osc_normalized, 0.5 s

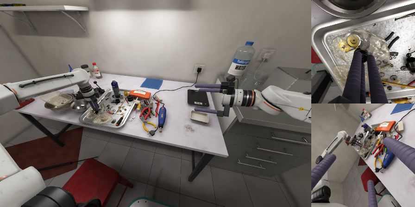R 562 -85 1027, 25 94 -25, 95 -29 -13, 116. L 568 559 798, 0 0 -100, 100 3 0, 16. Camera 136 20 1313, 74 17 -65, 23 -97 0

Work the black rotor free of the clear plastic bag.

[0.000, 0.000, 0.000, 0.000, 0.000, 0.000, -1.00, 0.028, 0.024, -0.031, 0.000, 0.000, 0.000, 0.72]
